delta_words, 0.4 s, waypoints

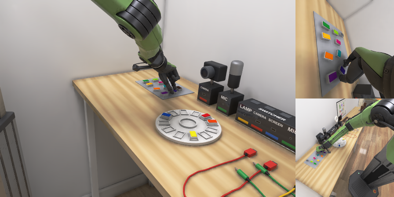R 121 372 944, 45 89 -10, 32 -5 95, 16, tips 15 24 124, 15 68 126, 6 43 74, -10 41 66. Base. Camera 1245, 1 41 91, 100 -3 0

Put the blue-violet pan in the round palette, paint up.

R right 1 down 5 tipaway 0 open 1t500500500i500501500m500500500r500500500 B500500500
